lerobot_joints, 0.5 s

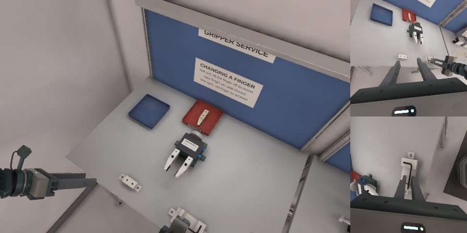R joints 76 27 -109 127 -141 96 -144, 526 -125 25, 48 -17 -86, -81 30 -51, 17. L joints 40 59 -36 130 74 -66 -131, 558 207 205, 43 -56 -71, -25 -83 50, 60. Torso joints 780. Base. Camera 378 -134 906, 57 14 -81, 22 -97 -1
{"right_j1.pos": 76.0, "right_j2.pos": 26.9, "right_j3.pos": -109.2, "right_j4.pos": 126.5, "right_j5.pos": -141.1, "right_j6.pos": 95.5, "right_j7.pos": -143.5, "right_grip.pos": 14, "left_j1.pos": 40.2, "left_j2.pos": 59.2, "left_j3.pos": -35.8, "left_j4.pos": 129.9, "left_j5.pos": 73.6, "left_j6.pos": -66.2, "left_j7.pos": -130.7, "left_grip.pos": 47, "t1.pos": 780.1, "forward.pos": 0.0, "left.pos": 0.0, "turn_left.pos": 0.0}

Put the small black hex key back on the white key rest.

{"right_j1.pos": 76.3, "right_j2.pos": 26.6, "right_j3.pos": -108.9, "right_j4.pos": 127.3, "right_j5.pos": -140.4, "right_j6.pos": 96.4, "right_j7.pos": -143.1, "right_grip.pos": 7, "left_j1.pos": 40.2, "left_j2.pos": 59.2, "left_j3.pos": -35.8, "left_j4.pos": 129.9, "left_j5.pos": 73.6, "left_j6.pos": -66.2, "left_j7.pos": -130.7, "left_grip.pos": 47, "t1.pos": 780.0, "forward.pos": -0.2, "left.pos": 0.0, "turn_left.pos": 0.0}
